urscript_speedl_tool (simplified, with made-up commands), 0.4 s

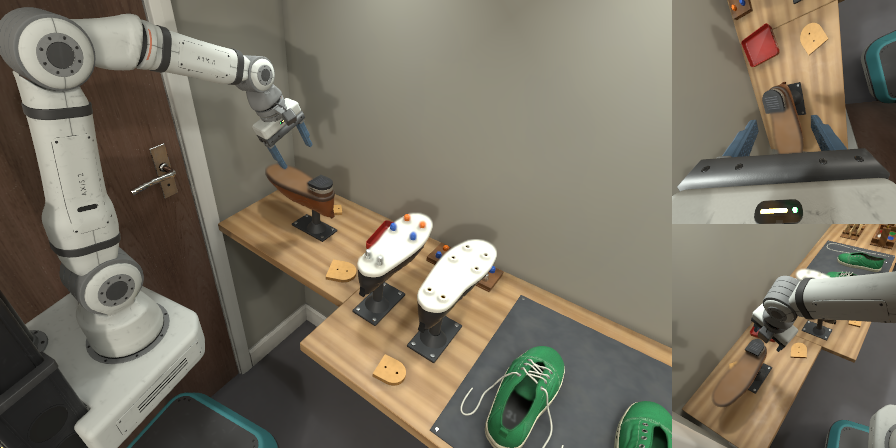R -106 479 928, 31 93 21, -70 37 -61, 76. Camera 778, -1 60 80, 100 1 0

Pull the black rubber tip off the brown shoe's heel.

speedl(in_tool([-0.001, -0.020, 0.054, -0.04, -0.04, 0.72]), a=5)
rq_move(79)
